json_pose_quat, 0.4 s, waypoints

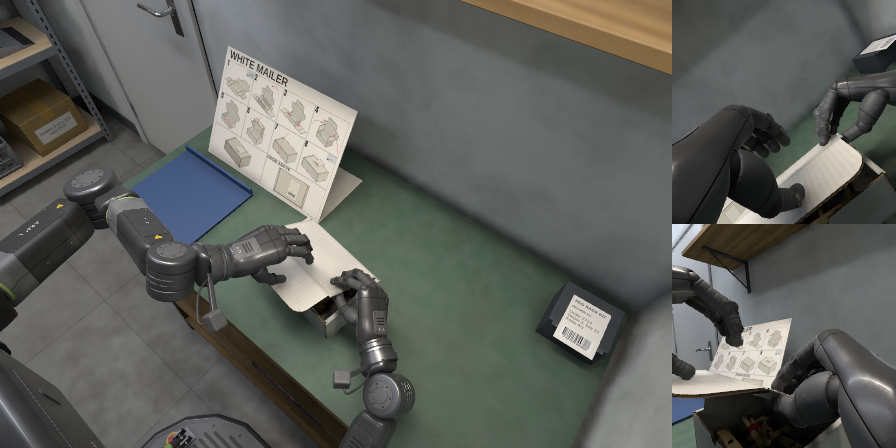R 520 -108 145, 17 91 -37, 74 13 66, 2, tips 12 34 125, 20 49 123, 4 53 122, -13 55 121, -27 54 110. L 473 -43 195, 43 -17 -89, -83 32 -47, 47, tips 15 -17 124, 21 -79 125, 4 -79 125, -12 -80 122, -27 -81 109. Base. Camera 221 -351 862, 46 38 -81, 64 -77 0
{"right": {"position": [0.520, -0.108, 0.145], "rotation": [0.164, -0.386, -0.732, -0.537], "gripper": 0.002, "thumb": [0.012, 0.034, 0.125], "index": [0.020, 0.049, 0.123], "middle": [0.004, 0.053, 0.122], "ring": [-0.013, 0.055, 0.121], "little": [-0.027, 0.054, 0.110]}, "left": {"position": [0.473, -0.043, 0.195], "rotation": [0.136, -0.550, 0.800, -0.198], "gripper": 0.047, "thumb": [0.015, -0.017, 0.124], "index": [0.021, -0.079, 0.125], "middle": [0.004, -0.079, 0.125], "ring": [-0.012, -0.080, 0.122], "little": [-0.027, -0.081, 0.109]}, "base": [0.000, 0.000, 0.000]}

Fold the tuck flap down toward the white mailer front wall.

{"right": {"position": [0.522, -0.109, 0.145], "rotation": [0.181, -0.392, -0.725, -0.536], "gripper": 0.000, "thumb": [0.020, 0.071, 0.108], "index": [0.020, 0.045, 0.121], "middle": [0.005, 0.042, 0.116], "ring": [-0.012, 0.050, 0.119], "little": [-0.029, 0.049, 0.109]}, "left": {"position": [0.487, -0.044, 0.155], "rotation": [0.175, -0.538, 0.784, -0.254], "gripper": 0.051, "thumb": [0.015, -0.012, 0.125], "little": [-0.027, -0.082, 0.109]}}
